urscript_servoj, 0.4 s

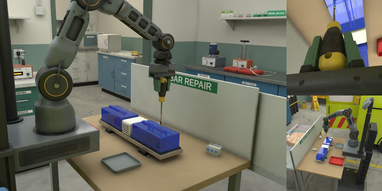R joints 10 17 106 0 57 89, 484 -72 273, 1 0 -100, -99 15 -1, 33. Torso joints 581. Base. Camera -241 -951 513, 57 79 -23, 81 -58 2
servoj([0.1695, 0.2985, 1.8490, 0.0011, 0.9876, 1.5529])
rq_move(167)
set_torso([0.581])
set_base([0.000, 0.000, 0.0000])

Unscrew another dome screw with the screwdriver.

servoj([0.1685, 0.3051, 1.8569, 0.0003, 0.9720, 1.6556])
rq_move(211)
set_base([0.000, 0.000, -0.0001])
